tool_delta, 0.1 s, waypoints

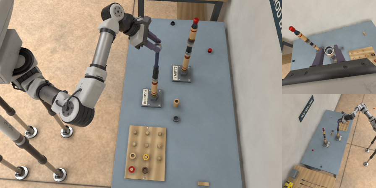R 65 825 692, 74 67 -7, -9 0 -100, 34. Base. Camera 1267, 0 87 49, 100 0 0

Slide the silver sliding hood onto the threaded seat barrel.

R493500507501500500498 B500500500
